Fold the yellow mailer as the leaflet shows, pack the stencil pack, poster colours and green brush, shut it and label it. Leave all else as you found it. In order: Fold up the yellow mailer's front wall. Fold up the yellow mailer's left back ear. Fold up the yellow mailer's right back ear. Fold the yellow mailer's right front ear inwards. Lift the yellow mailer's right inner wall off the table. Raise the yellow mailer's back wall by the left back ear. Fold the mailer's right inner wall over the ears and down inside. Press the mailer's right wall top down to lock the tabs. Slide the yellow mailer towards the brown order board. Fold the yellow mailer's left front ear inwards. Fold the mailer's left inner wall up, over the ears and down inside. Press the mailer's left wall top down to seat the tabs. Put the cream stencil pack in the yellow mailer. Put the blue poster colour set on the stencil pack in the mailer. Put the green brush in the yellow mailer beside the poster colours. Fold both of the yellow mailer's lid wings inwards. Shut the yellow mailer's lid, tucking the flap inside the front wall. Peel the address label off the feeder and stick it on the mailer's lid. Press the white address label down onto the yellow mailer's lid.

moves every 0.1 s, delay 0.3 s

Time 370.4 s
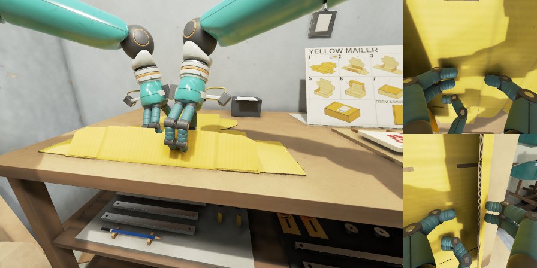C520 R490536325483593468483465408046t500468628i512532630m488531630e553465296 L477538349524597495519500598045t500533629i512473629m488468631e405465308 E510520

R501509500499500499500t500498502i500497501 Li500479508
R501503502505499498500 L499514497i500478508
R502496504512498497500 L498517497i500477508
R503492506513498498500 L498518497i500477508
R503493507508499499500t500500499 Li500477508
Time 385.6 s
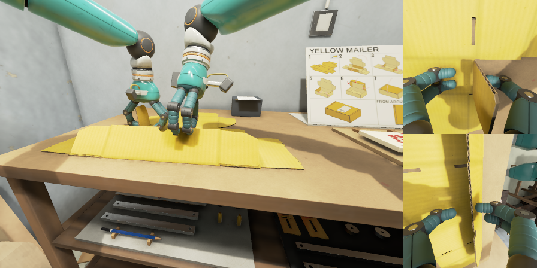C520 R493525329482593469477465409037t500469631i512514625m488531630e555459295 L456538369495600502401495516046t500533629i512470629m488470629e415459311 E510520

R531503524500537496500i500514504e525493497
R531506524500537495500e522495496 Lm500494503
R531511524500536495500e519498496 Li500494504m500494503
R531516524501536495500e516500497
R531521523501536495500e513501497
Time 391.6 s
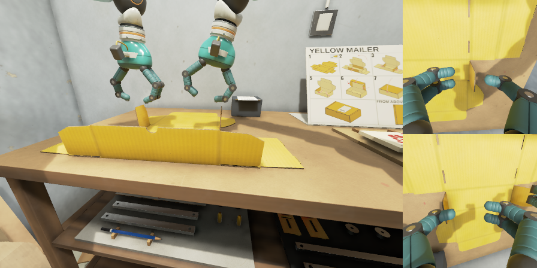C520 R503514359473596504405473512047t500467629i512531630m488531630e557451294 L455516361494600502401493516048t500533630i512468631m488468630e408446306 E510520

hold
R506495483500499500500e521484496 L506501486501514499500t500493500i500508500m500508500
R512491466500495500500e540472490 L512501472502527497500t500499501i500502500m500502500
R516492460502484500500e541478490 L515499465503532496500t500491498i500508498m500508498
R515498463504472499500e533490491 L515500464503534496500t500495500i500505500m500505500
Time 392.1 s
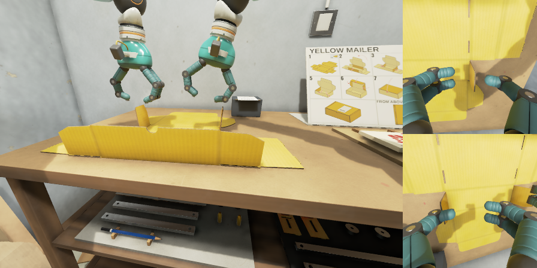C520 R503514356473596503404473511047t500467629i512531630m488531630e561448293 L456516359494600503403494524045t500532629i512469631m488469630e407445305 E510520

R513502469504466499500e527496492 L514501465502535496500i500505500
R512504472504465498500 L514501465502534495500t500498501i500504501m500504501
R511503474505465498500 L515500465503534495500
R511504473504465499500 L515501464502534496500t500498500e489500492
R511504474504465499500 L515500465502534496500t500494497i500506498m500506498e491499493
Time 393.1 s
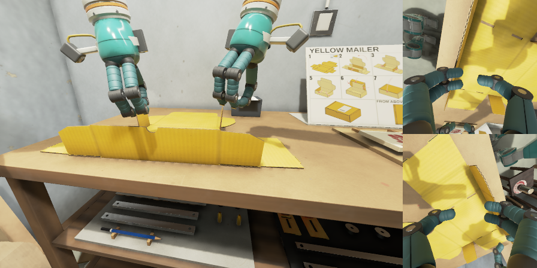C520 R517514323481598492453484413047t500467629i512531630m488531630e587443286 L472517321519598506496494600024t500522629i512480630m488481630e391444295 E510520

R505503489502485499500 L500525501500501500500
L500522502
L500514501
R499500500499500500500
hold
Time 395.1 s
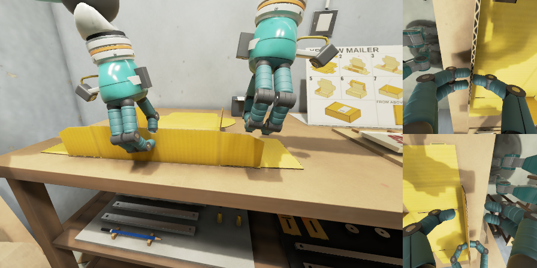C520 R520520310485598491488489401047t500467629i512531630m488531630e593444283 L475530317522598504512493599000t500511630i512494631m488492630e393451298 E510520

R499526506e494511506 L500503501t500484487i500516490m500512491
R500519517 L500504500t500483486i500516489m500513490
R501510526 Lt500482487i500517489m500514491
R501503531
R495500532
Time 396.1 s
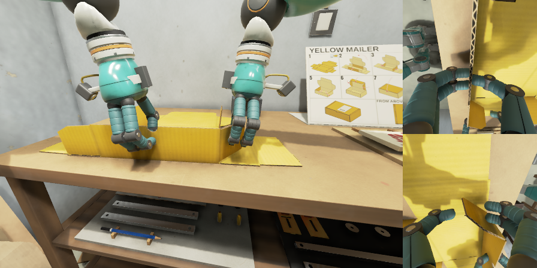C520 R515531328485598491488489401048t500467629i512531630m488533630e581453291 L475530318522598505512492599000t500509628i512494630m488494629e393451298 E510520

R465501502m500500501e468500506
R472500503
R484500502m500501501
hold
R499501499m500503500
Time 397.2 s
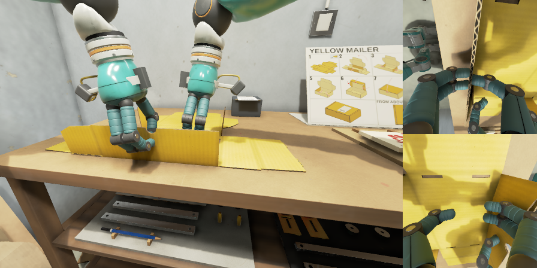C520 R496530331485598491488489401046t500467629i512531630m488530630e564455294 L474530317522597504513493599000t500509629i512494630m488493630e392451297 E510520

R531473494494525505500e540483488
R536484492492530506500e546489485
R538489492491532506500m500499500e547493482
R539493491491532506500e546497480
R538496492491532506500e544497476 Le501501501
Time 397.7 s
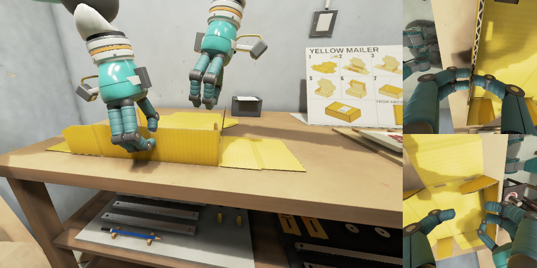C520 R507513329476597491460482410048t500467629i512531630m488533630e581445289 L475530317522597504513493599000t500509629i512494630m488494630e392451298 E510520

R538502491491532506500e542497473
R538508491491532506500 L500500498
R539513492492532506500 L501495497
R539521491492532506500 L502489496500500500500
R537528490491531506500e530508471 L502485494
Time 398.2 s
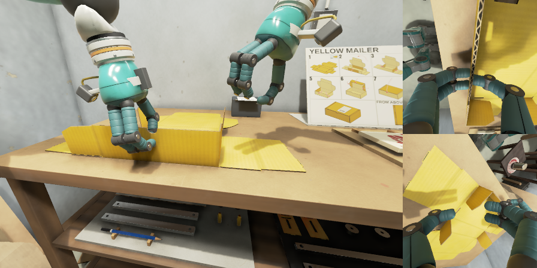C520 R527511324460592495420463454047t500467629i512531630m488532630e605444275 L475530317522597504513493599000t500509629i512494630m488494630e392451298 E510520

R530533492493527505500 L502484494
R521536495495520504500 L502484495
R510534498497511502500 L502487496499501500500
R500529500 L501490497
R485517503e490504514 L501494498
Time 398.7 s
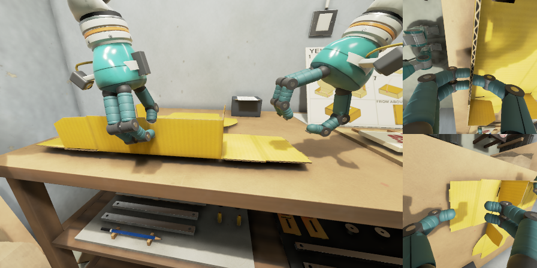C520 R546525319451587507413451509047t500467629i512531630m488532630e620449262 L475524315522597504513493599000t500509629i512494630m488494630e392448296 E510520

R474506504e484499519
R467503504e482499520 Le502497500
R468501504e483499518 L500502501
R474488504e486493512 L500506501
R481474503t500500501e491487505 L500514500
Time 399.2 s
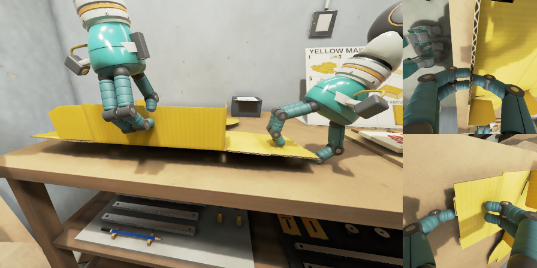C520 R540534321452587509414451515047t500467629i512531630m488532630e614451269 L476520313522598503513494599000t500509629i512494630m488494630e392446296 E510520

R481466503500500498500 L501518500
R477468503499500495500 L501519500
R472470505499500490500 L501518500
R468475505498500485500t500504499 L501516500
R465480506497500482500e442471523 L500510500
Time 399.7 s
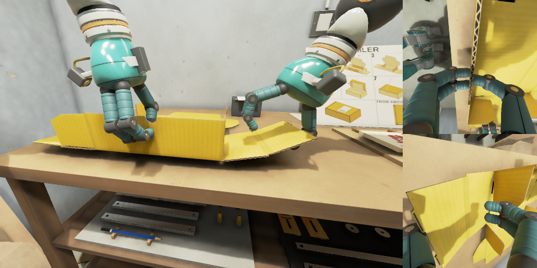C520 R528524323454588508413453515050t500464630i512531630m488532630e606444274 L476526313521598503514494599000t500509629i512494630m488494630e393449297 E510520

R464485507497500480500t500503499
R467492507498500482500
R475495505498500486500
R496490501499500492500t500502499
R513483498
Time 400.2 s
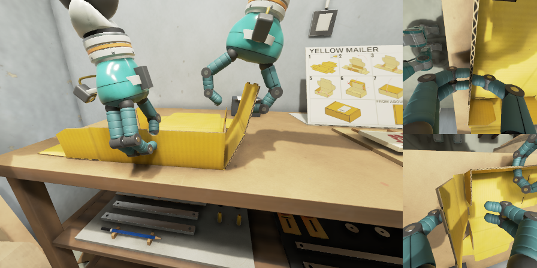C520 R511513326482598503403482517048t500467630i512531630m488532630e576432286 L476530314522597504513493599000t500509629i512494630m488494630e393451298 E510520

R519476497e517485488
R517473498e514484488
R509473499
R503477500t500500501
R500487501t500499500
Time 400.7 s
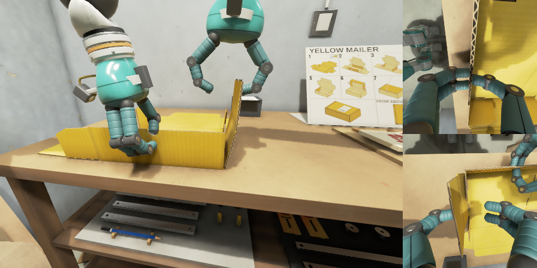C520 R513504325491600502402491517046t500468629i512531630m488532630e576425282 L476530314522597504513493599000t500509629i512494630m488494630e393450298 E510520

hold
Rt500499500
hold
hold
hold
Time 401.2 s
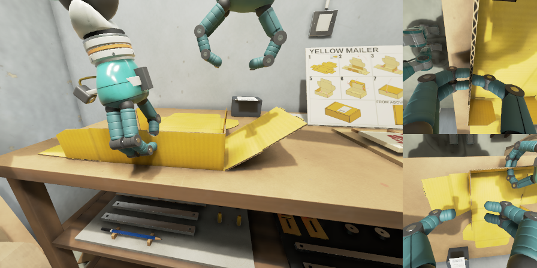C520 R514497325491600502402491517047t500468629i512531630m488532630e577424281 L476530314522597504513493599000t500509629i512494630m488494630e393451298 E510520

hold
R500501501
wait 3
Lt500491495i500509495m500508496
L499505500t500500499i500501500m500501500
Lt500502500i500499500m500499500
L499505500t500503500i500497500m500497500
L499504500500500500500t500503500i500496500m500496500
L500501500t500508500i500490500m500491500
Lt500508500i500490500m500490500
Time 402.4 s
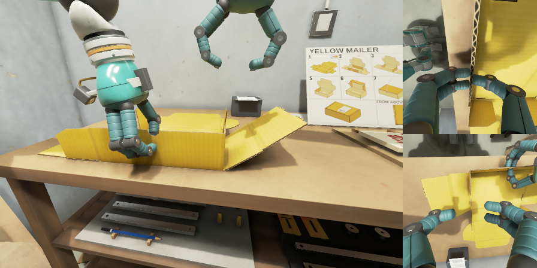C520 R514497325491600501402491517047t500468629i512531630m488532630e577424281 L476531313522598503514493599001t500511629i512493630m488493630e393451298 E510520

L500497500t500505501m500492501
L497483500
L493467502500498500500
L484463512498491501500
L475467524496483501500
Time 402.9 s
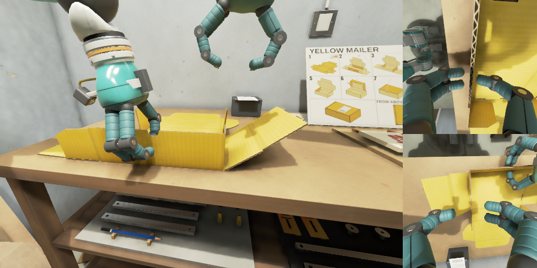C520 R514497325491600501402491517047t500468629i512531630m488532630e577424281 L475529313522597504513493599020t500519629i512482630m488482630e392450297 E510520

L468476537494474501500
L463485546492468502500e494494492
L466492549491465503500
R498501500 L474495548492465503500
R484507500499500497500 L484500546493464503500
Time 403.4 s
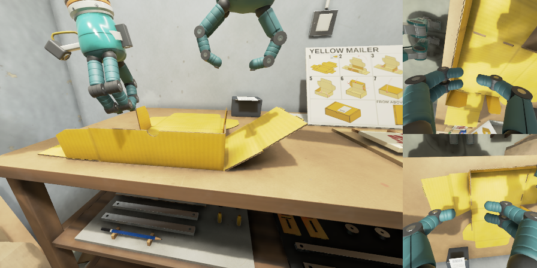C520 R514497325491600502402491517047t500468629i512531630m488532630e577424281 L461513329519598503476502597020t500519630i512482630m488482631e386444290 E510520

R468515499499500495500e462503511 L494505544493464503500
R460526500499500494500 L502509542493464502500e530503524
R461535501500500495500 L507511541493465502500
R469544501 L510513540493466502500
R476550503 L509520535493469503500
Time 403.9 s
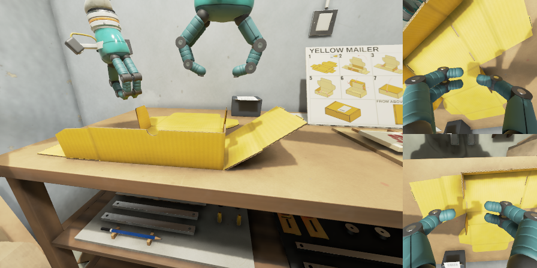C520 R503503325498600500401498517047t500468629i512531630m488532630e564426285 L454514353514599498420513558020t500519630i512482630m488482631e396446299 E510520

R479551504e474531511 L506523522497480502500
R481550503e476529508 L504526509500492501500e511511507
R486541501 L502527502e505511504
R492532501 L502523500e502509502
R497526501 L502515499
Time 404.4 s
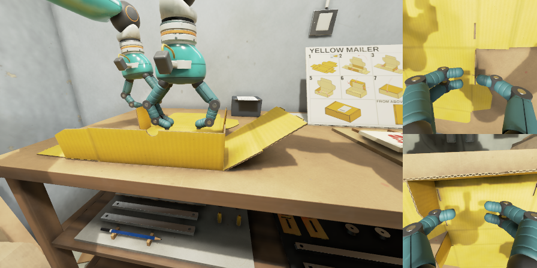C520 R489530326500600499401500517047t500468629i512531630m488532630e547442291 L458524368513599494402514516020t500519630i512482630m488482631e411453309 E510520

R499520500
R501513499
Ri500502502m500501502
Rt500500502i500503503
Rm500502503
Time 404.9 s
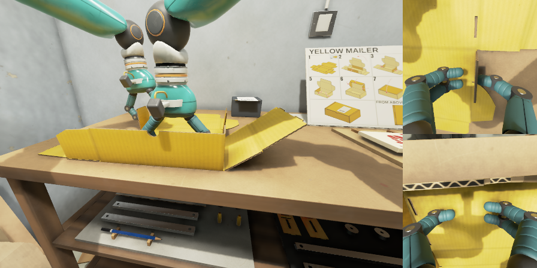C520 R486540327499600501401499517046t500467628i512530628m488531629e544449293 L459531368513599495402514517021t500519630i512482630m488482631e412456310 E510520

Rt500500503i500504504
Rm500502504
Rt500501504i500504505 L499500502
Ri500505505m500503504 L499500503
Rm500503504
Ri500506504
R501514500
Rt500500503m500503504
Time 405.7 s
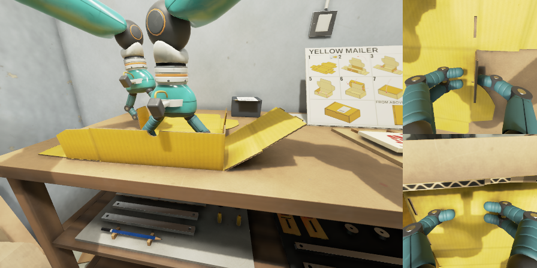C520 R486540327499600501401499517046t500467629i512530630m488531630e544449293 L458531368513599495402514517021t500519630i512482630m488482631e412456310 E510520

Ri500507505 L499501501499499500500t500493500i500505500m500505500
Rm500504504 L498501501499498500500
L497501502500498500500i500505500m500505500
Ri500508505 L496501502500498500500t500497500i500505500m500505500
L496501501500498499500t500497500i500505500m500505500
Rt500499503 Lt500497500i500505500m500505500
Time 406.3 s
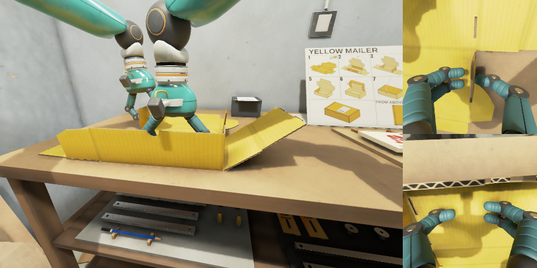C520 R486539327499600501401499517046t500468629i512530630m488531630e544449293 L458531368513599495402514515011t500514630i512486630m488485631e412456310 E510520

Ri500509504m500505503 Lt500496500i500505500m500505500
Lt500496500i500505500m500505500
Ri500510504 Lt500500498i500501499m500501499
Lt500497496i500503497m500503497
Rm500505503 L500502502t500493494i500505496m500505496
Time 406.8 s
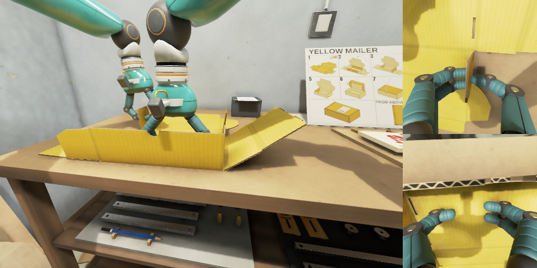C520 R486539327499600501401499517046t500468630i512530630m488531631e544449293 L457531368514599495402514513001t500510630i512492631m488492631e411456309 E510520

Ri500510504 Lt500492495
Ri500511504 L501501502i500506497m500506497
Rt500498502m500506503 L502501502
L502498497502500500500
L500492489506500499500t500492496
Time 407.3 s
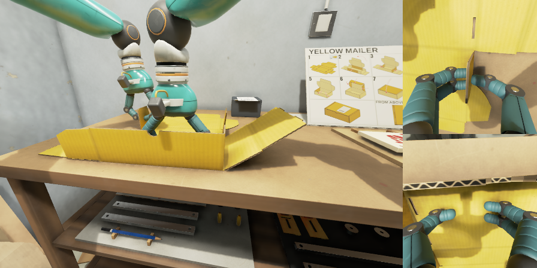C520 R486539327499600501401499517046t500468630i512531630m488531630e544449293 L457531368514599495402514513000t500509629i512493630m488493630e411456309 E510520

Ri500512505 L497490481509500499500
Rt500497503 L497492476511500498500
Rm500506504 L497497473511501498500
R501514500i500513505 L496502471511501498500e473487478
L496507472511500498500e475493479
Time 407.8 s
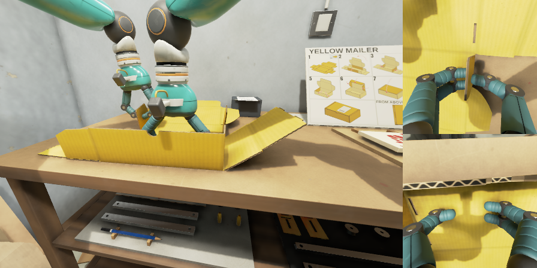C520 R486539327499600501401498517046t500468629i512531630m488531630e544448293 L456528363514599507402513514000t500510630i512493630m488493630e400451303 E510520

L497513473510500498500e477499481
Rm500507504 L498516477508501498500
Ri500514505 L499517483506501499500
R502503499 L499514489503500499500
R504484499 L500509495t500492495i500508495m500505499
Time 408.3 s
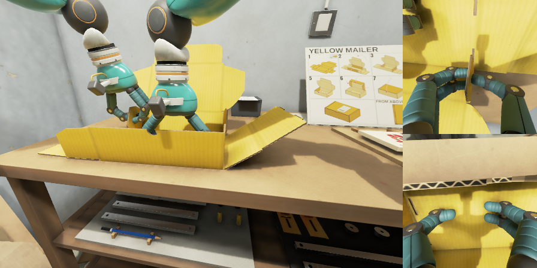C520 R486539327499600501401498517046t500468629i512531630m488531630e544448293 L455529350518594529402513517000t500510629i512493631m488494629e387447293 E510520

R504463499t500498501e506476495 Le500500500
R506447500t500501498i500496498m500497498e507467492
R513445499500500501500i500490497m500495497e520468491
R524449499500500505500i500490496m500495497e538470490
R540463499501500511500i500494498e561477488
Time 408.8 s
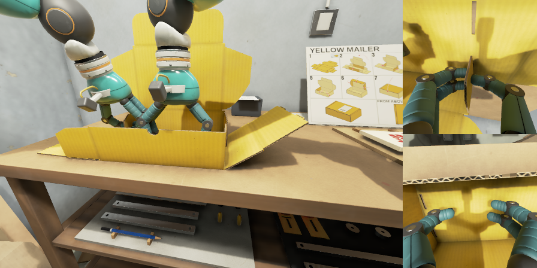C520 R488528326499600500401499517058t500465632i512544635m488538634e548439291 L455532347519592533402514517000t500509628i512493631m488493630e386447291 E510520

R557481499502499518500i500497499e587492483
R568494499502498522500t500500501e599509475
R570498499502499523500t500500501e594521467
R569499499502499523500t500501500e586529458
R569498500503499524500e574533452
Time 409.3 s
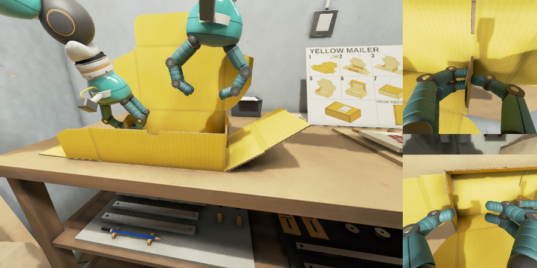C520 R509508326479598504404478515049t500466630i512533631m488532631e586431282 L455532347519592533403514518000t500509628i512493631m488493630e386448291 E510520

R568503500503499523500e558534453
R566508501503499522500e544534457
R551522502502499518500e528532472
R526544501501499511500e511530492 Lt500493497i500508494m500506497
R505551501
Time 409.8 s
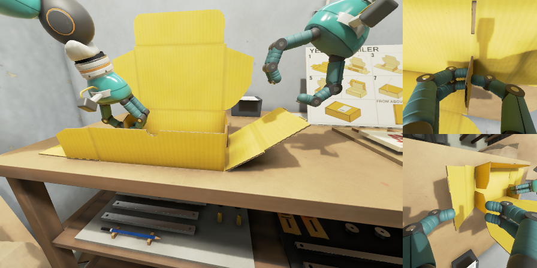C520 R546508325439579509422439511048t500467630i512532631m488532631e623448257 L455532347519592533402514518000t500509628i512493631m488493630e386448291 E510520

R497544501
R497528501500500500500
R499513500
hold
hold
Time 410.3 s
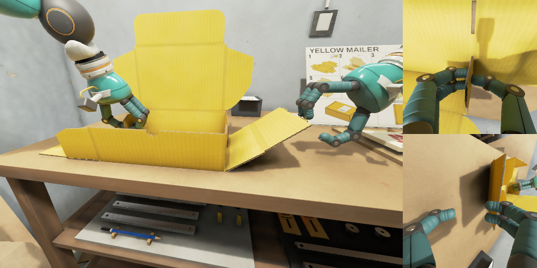C520 R556528326429570509431428509048t500467630i512532631m488532631e625462257 L455532347519592533403514518000t500509628i512493630m488493630e386448291 E510520

hold
R488497499500501501500 L499506500t500488493i500512491m500510494
R477492497501501502500e497495504 L499507500t500483489i500516488m500514491
R474486499501501504500e496493505
R474483503500500505500 Li500516487m500515491
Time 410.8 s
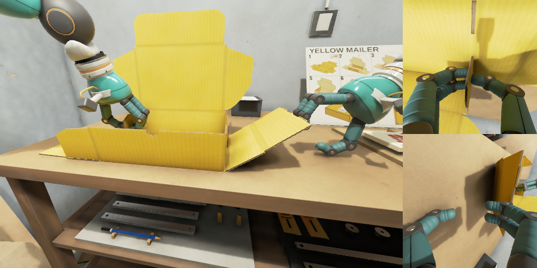C520 R554529325428569510432428510048t500467630i512532631m488532631e625462258 L455532347519592533402514518000t500509628i512493630m488493630e386448291 E510520

R470489504500499505500i500499500
R466496504500500504500e493512512
R465501504500500504500m500497501e491514514 L500505499499501500500
R467498506501500505500e490509514
R468497505501500504500e489508514 L501505500
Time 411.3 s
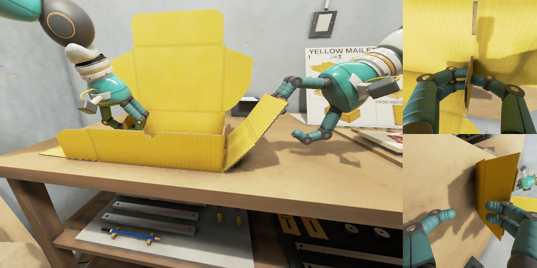C520 R538523326423562511438422509048t500467630i512532631m488533630e622463262 L454533347518592533402513517000t500509628i512493630m488494630e386448291 E510520

R468498504500500503500e488511515
R470497505
R473498505500500499500
R475500504499500494500
R478505503498500489500m500501500
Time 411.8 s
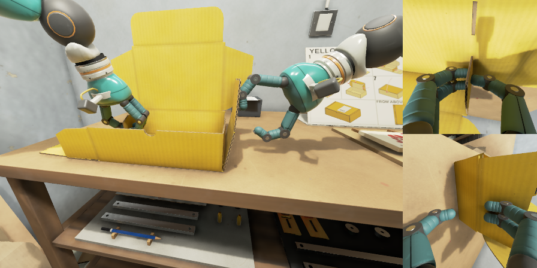C520 R521521329419557512444418508047t500467630i512531631m488531631e616467270 L454533347518592533402513518000t500509628i512493630m488494630e386448291 E510520

R481510503498500486500i500501500
R484513503499500486500m500504502
R491511502499500491500m500505502
R497506501499500496500i500502501m500504502
Ri500501501
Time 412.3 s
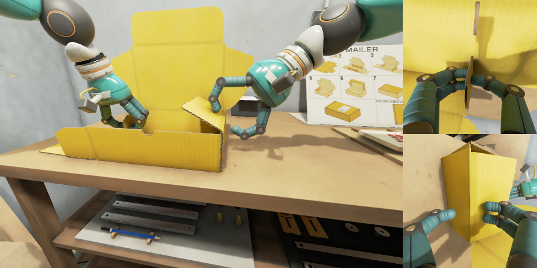C520 R510523331430571510430429510046t500467630i512531630m488530629e604458280 L454533347518592534402513518000t500509628i512493630m488494630e386448291 E510520

hold
R500503500500500498500t500503500
R496506497499502492500t500504500m500499500e484481507
R492510494497503485500e470468512
R495511496497502481500t500504500i500499500e464468513
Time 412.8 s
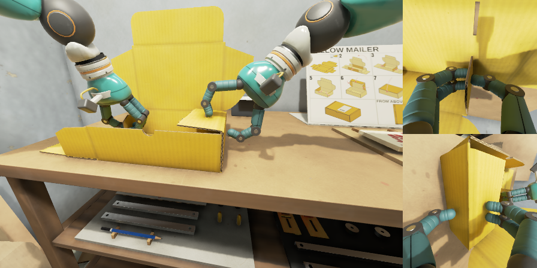C520 R509524331433573510427432510048t500468630i512533630m488534631e602456281 L454532347518592534402513518000t500509628i512493630m488494630e386448291 E510520

R498513499497501481500t500504499i500495499m500496499e464477512
R501514501497501482500e466483510
R502514501497500483500e467488509
R503514501497500483500e466492509
R505513500497500483500t500502500
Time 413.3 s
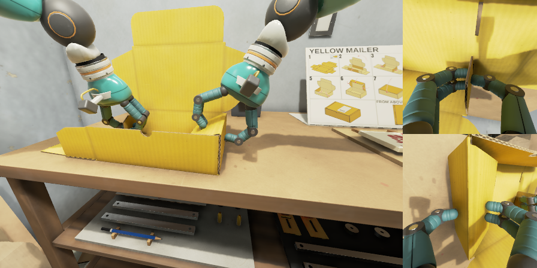C520 R507530329458590508411457516042t500472629i512532630m488531630e585442287 L455533347518592534402513518000t500509628i512494630m488494629e386448292 E510520

R505510501498500485500m500499500 Lt500483490i500517486
R505510500498500487500
R505507500498500489500t500501500i500497500m500498500
R504505500499500491500t500502499i500497500m500497499
R503502500499500495500t500502499i500496500
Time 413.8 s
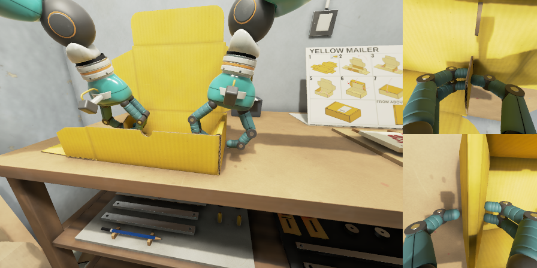C520 R509536329485599503403484517038t500475629i512530630m488530630e569440290 L455533347518592533402513518000t500509628i512494630m488494630e386448292 E510520

Rt500503499i500496499m500497499
R501500500t500503499i500496499m500497499
R500499500i500495499m500496499
R500498500t500503499i500494499m500496499
Ri500494499m500496499
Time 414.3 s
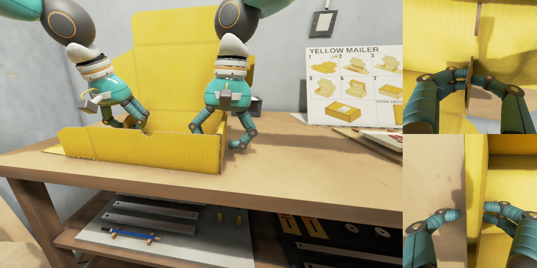C520 R510537329493600501402493517033t500478628i512528630m488528630e565439291 L455533347518592533402513518000t500509628i512494630m488494630e386448292 E510520

R501500500500500500500t500503499i500494498m500495499
Rt500503499i500493498m500495499
R500500500t500504499i500493498m500495499 L500500500500500500500
Rt500504499i500493498m500494498
Rt500505499i500493498
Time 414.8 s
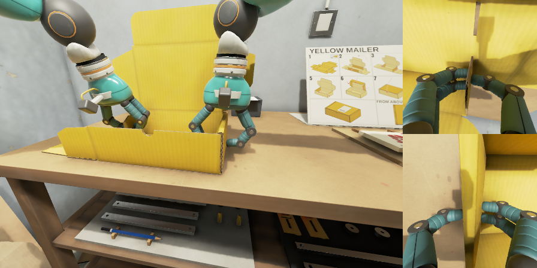C520 R510536329493600501402493517026t500482626i512525629m488524629e565439291 L455533347519592533403513518000t500509628i512494630m488493630e386448292 E510520

Rt500506498i500493498m500494498
Rt500507497i500492497m500493498
Rt500508497i500491497
Rt500509496m500492498 L499504499
Ri500490496m500492497 L498507498498500499500
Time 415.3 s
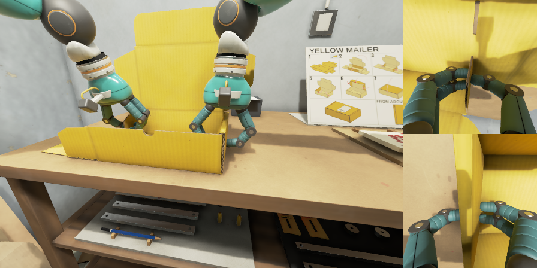C520 R510536329493600501402493517023t500482627i512523630m488522629e565439291 L455532347518592534403512519000t500508629i512494630m488493630e386448291 E510520

R500500499t500510495i500489496m500491497 L497508498
Rt500511494m500491496 L498508498
R500500500500500500500 L498507498
Rt500512493i500489495m500490496
R499499500
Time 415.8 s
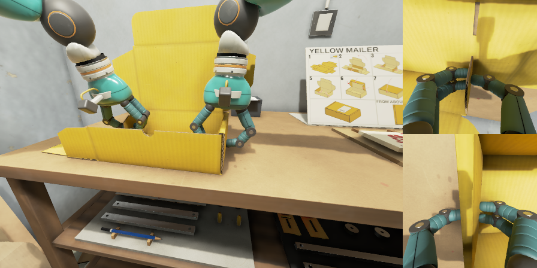C520 R510536328493600501402493518020t500484628i512522630m488520630e565439291 L455533347519592533403513519000t500508629i512493630m488493630e386448291 E510520

Rt500513493i500488495m500490496
R499500501
Rt500514492i500488495m500490496
Rt500514492
Rt500515491i500489495m500490496
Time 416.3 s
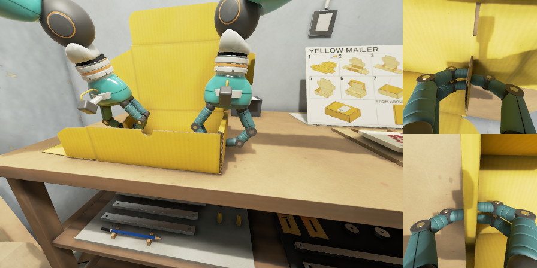C520 R510536328493600501402493518015t500486627i512518629m488517629e565439290 L455533347519592533403513519000t500508629i512494630m488493630e386448291 E510520

Rt500515491i500489495m500490496
Rt500515490i500489495m500490496
Rt500515490i500489495m500491496
Rt500515490m500491496
Rt500516489i500488495m500490495
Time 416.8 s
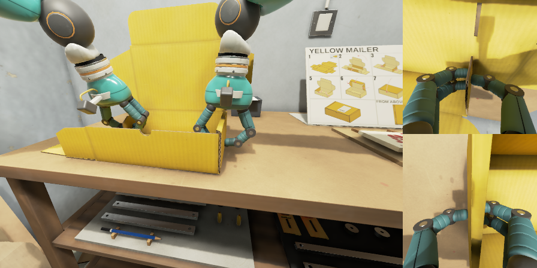C520 R511536328494600501402494518005t500490626i512513628m488512628e566439290 L454533347519592533403513518000t500509629i512493630m488494630e386448291 E510520

Rt500517488i500487494m500489495
R497497502
hold
R497498501
hold
hold
